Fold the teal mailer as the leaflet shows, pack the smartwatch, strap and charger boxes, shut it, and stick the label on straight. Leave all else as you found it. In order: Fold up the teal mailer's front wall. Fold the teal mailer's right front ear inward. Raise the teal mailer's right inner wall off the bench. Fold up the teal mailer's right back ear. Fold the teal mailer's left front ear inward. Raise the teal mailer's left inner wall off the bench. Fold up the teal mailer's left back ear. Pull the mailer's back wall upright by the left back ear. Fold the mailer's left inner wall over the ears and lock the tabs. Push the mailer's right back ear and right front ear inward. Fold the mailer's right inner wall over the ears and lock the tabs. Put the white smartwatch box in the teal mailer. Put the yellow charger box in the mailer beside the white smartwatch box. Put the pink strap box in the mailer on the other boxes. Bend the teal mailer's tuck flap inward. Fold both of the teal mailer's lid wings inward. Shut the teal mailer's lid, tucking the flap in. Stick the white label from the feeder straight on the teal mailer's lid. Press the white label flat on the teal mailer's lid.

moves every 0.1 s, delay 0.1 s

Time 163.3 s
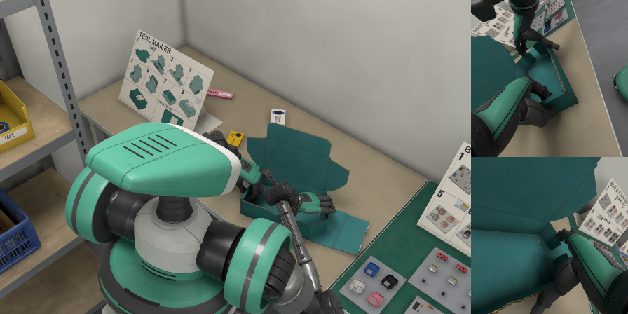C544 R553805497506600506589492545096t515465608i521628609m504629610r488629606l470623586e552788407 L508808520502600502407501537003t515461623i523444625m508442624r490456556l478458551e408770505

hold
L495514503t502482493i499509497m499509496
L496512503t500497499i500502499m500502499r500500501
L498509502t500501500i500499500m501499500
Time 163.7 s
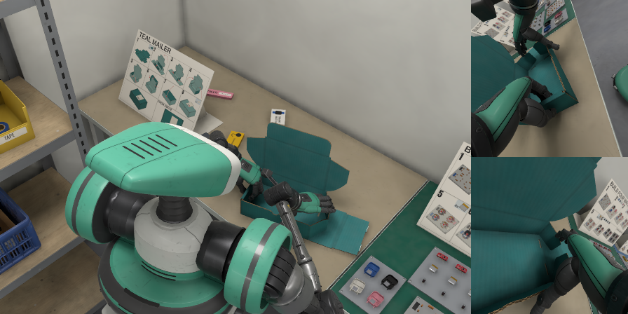C544 R553805497506600506589492545096t515465608i521628609m504629610r488629606l470623586e552788407 L508808520501600502407501536005t515462623i523443625m507442625r490456556l478458551e408770505

L500506501t500501500i499498500m501499500
L502502500t500501500m501498500
Rm502496503 L503499499t501502500i500498500m500498500
L505495499t501508500i500493500m500493500r500501502l500501501
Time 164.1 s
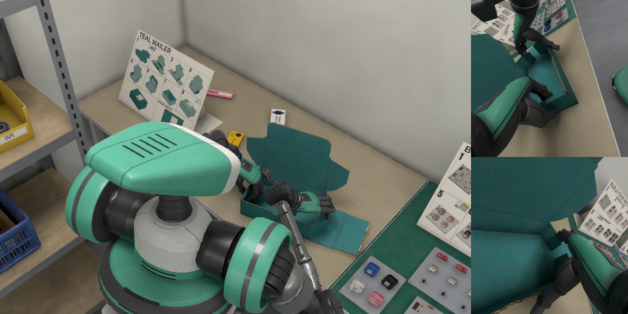C544 R552805498506600505589492544096t515465608i521628609m503629610r488629606l470623586e552789407 L509808520500600500407500535010t514465624i523441625m508439625r490456557l478458551e409769505

L506491498t501516500i501487500m499488500r500503504l501503503
L507489498t501522500i501484501m499485501r500502504l501502505
Rm503495502 L506489498t500514500i501489500r500503504l500501503
L505491499t500505500i500494500m499495500r500502504l500500502
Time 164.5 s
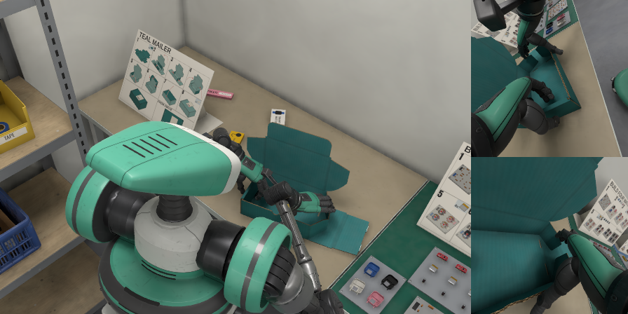C544 R553805497506600505589492544096t515465608i521628609m503629610r488629606l470623586e552788407 L511804519500600500406500535046t515485624i524425626m507424625r490459561l478461556e411768506

Rm503495502 L504494500t500498501r500501504l500500502
L502497500r500500502
Rm503496503 Lr500500502l501500502
Rm503496503 Ll501500502
